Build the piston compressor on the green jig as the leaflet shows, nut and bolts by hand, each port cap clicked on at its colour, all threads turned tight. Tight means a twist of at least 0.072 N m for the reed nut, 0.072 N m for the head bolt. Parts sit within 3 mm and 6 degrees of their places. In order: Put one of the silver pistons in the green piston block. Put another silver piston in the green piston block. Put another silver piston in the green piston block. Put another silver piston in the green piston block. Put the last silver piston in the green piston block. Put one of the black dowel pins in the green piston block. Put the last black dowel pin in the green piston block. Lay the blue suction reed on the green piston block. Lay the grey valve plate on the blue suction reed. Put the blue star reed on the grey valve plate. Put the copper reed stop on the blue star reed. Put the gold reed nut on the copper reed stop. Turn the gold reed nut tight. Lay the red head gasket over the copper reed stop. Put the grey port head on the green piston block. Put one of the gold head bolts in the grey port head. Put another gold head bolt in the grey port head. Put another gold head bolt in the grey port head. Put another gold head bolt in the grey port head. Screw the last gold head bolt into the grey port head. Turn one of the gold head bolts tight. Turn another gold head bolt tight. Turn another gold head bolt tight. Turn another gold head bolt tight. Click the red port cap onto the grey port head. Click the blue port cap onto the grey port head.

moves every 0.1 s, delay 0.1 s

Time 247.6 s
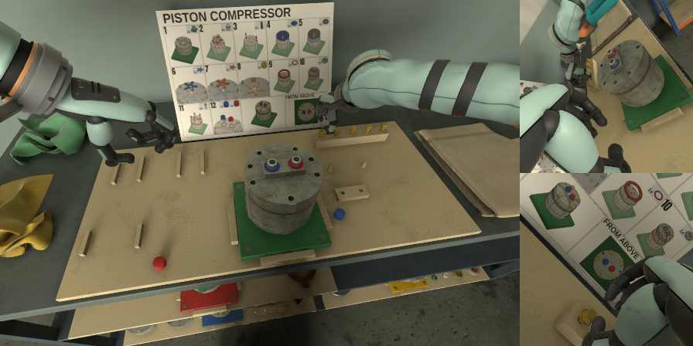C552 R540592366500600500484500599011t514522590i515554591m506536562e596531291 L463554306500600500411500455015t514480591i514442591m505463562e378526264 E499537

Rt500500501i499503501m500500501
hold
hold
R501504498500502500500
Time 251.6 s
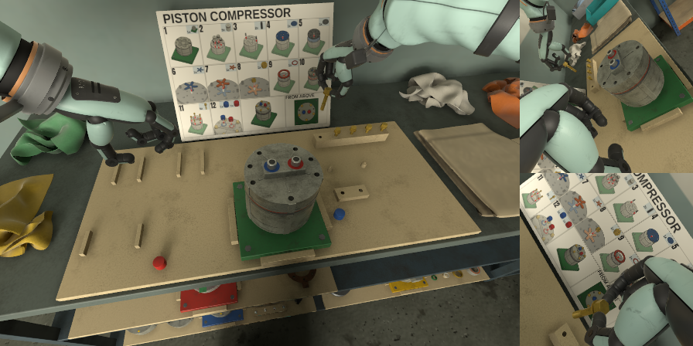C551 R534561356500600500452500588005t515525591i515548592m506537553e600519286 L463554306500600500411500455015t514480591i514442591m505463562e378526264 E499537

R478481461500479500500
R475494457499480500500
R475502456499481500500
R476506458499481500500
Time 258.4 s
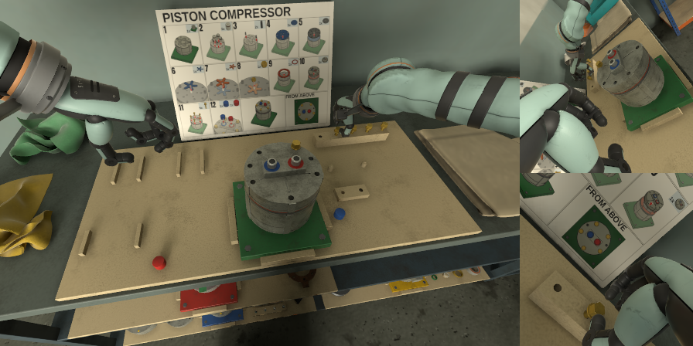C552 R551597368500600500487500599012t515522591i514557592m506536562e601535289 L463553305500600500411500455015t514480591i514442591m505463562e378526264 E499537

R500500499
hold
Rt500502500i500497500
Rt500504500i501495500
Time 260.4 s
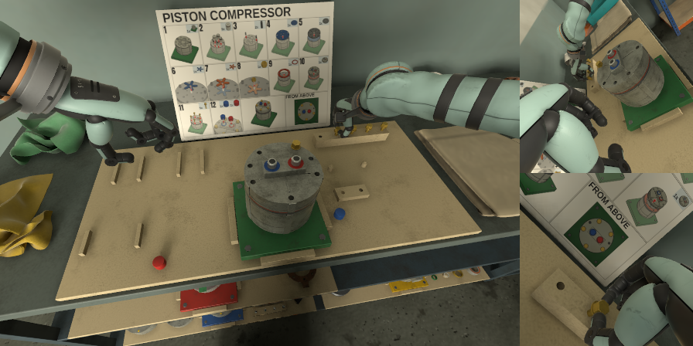C552 R551597368500600500487500599005t515525591i515548592m506537557e601535289 L463553305500600500411500455015t514480591i514442591m505463562e378526264 E499537

R500489499
R500486498m500501498
R501482498
R500478498500499500500
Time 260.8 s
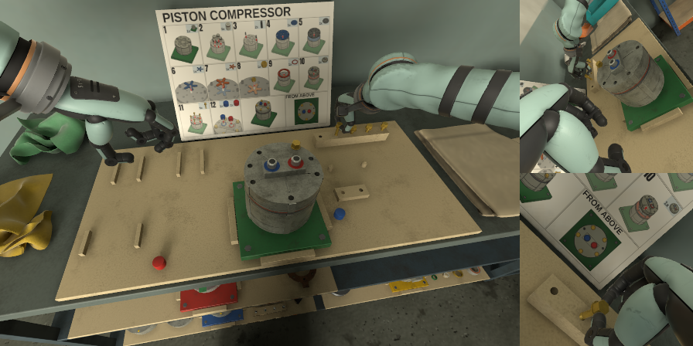C552 R551593368500600500487500599006t515525591i515548592m506537554e601533288 L463553305500600500411500455015t514480591i514442591m505463562e378526264 E499537

R496473495500495500500
R491469491500490500500
R486461486500483500500
R481456482500477500500
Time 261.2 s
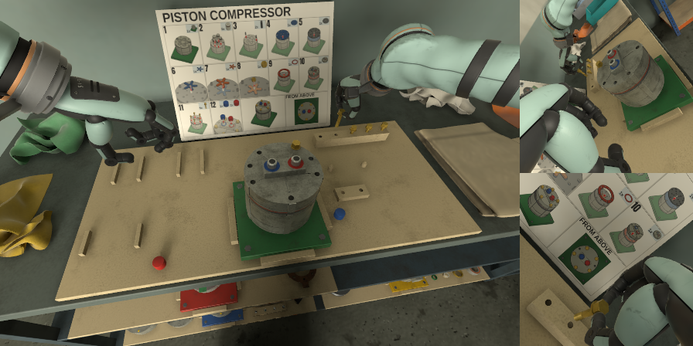C552 R548581365500600500476500597006t514525591i515548592m506538553e603529286 L463553305500600500411500455015t514480591i514442591m505463562e378526264 E499537

R478453480500474500500
R477454478499473500500
R473459475499472501500
R468467471499471501500
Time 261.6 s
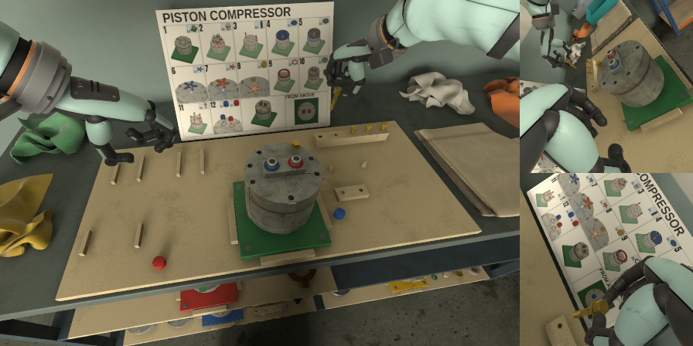C552 R539561356500600501440500580005t515525591i515548592m506538553e604523284 L463553305500600500411500455015t514480591i514442591m505463562e378526264 E499537

R463479467500472500500e490496506
R460490464500473500500e487499509
R459497462499473500500e486505511
R459502462499473500500e483507513
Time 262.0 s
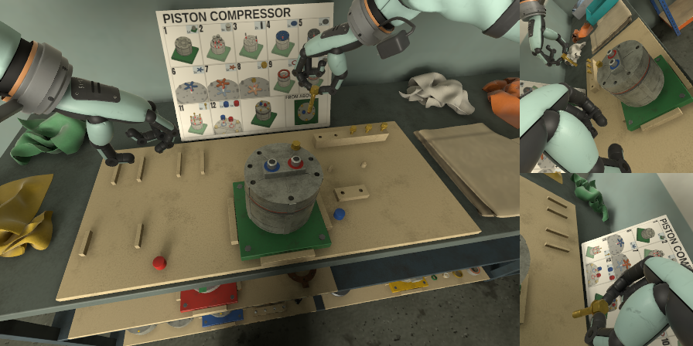C552 R522554342500600501413500549005t515525591i515548592m506538553e600521286 L463554306500600500411500455015t514480591i514442591m505463562e378526264 E499537

R460505463499474501500e481509514
R462507465499475501500e479509514
R469507471499479500500
R477505478499485500500
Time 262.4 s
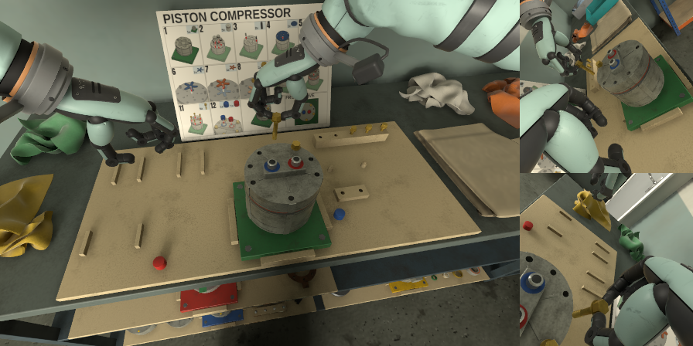C552 R505557327500600501401500512006t515525591i515548592m506538553e593524292 L463554306500600500411500455015t514480591i514442591m505463562e378526264 E499537

R488502488500492501500
R497500495500498501500
hold
hold
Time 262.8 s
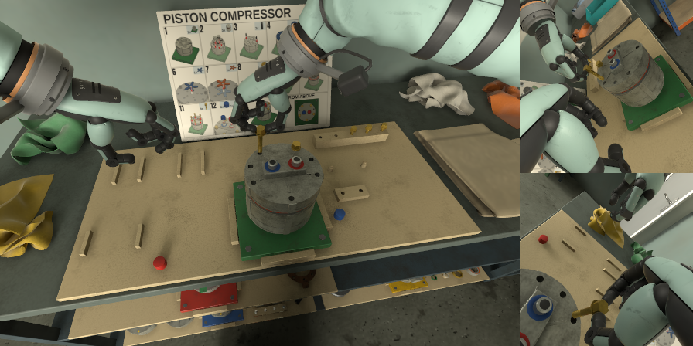C552 R500558323500600500400500502006t515525591i515548592m506538553e589525294 L463554306500600500411500455015t514480591i514442591m505463562e378526264 E499537

R501500500505500499500
R500502500509500498500
R500502499507500499500
R500501499
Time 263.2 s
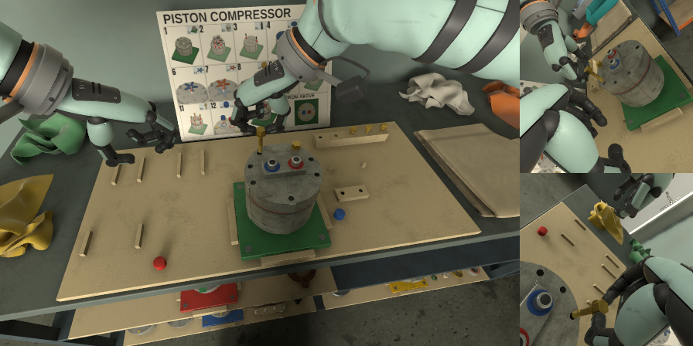C551 R500559324502600508400501502006t515525591i515548592m506538553e589525294 L463554306500600500411500455015t514480591i514442591m505463562e378526264 E499537

R500503499
R501504499
R501504499
R501504499
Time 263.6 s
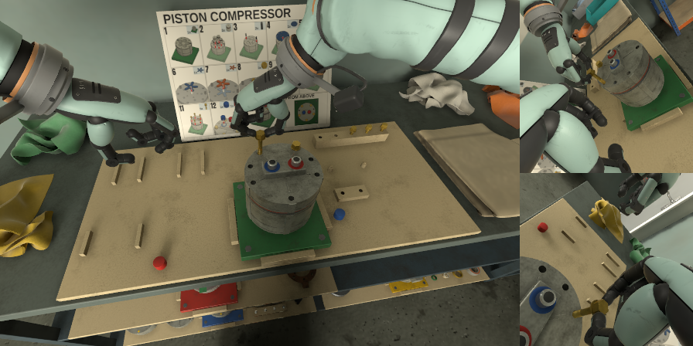C552 R500561324501600509400501502006t515525591i515548592m506538553e590526294 L463554306500600500411500455015t514480591i514442591m505463562e378526264 E499537

hold
R500500499
hold
hold
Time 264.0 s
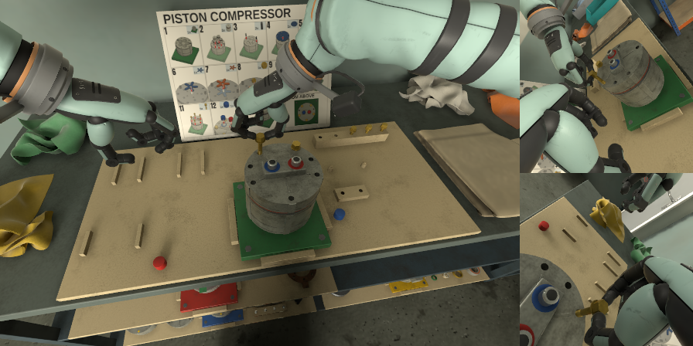C551 R500562324501600509400501502006t515525591i515548592m506538553e590527294 L463554306500600500411500455015t514480591i514442591m505463562e378526264 E499537

R501504498
R501510498
R501512499
R501510499
